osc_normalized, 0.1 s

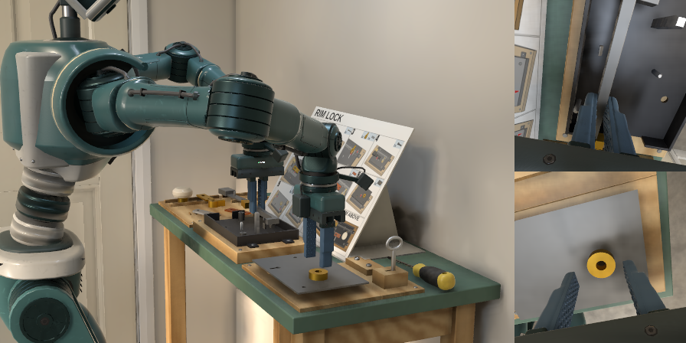R 394 -326 59, 1 1 -100, 1 -100 -1, 50. L 434 50 57, 0 -1 -100, -100 0 0, 10. Base. Camera -223 -1515 477, 38 90 -20, 92 -39 0

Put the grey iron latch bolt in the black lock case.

[0.000, 0.000, 0.000, 0.000, 0.000, 0.000, 0.09, 0.006, -0.003, 0.000, 0.000, 0.000, 0.000, 1.00, 0.000, 0.000, 0.000]
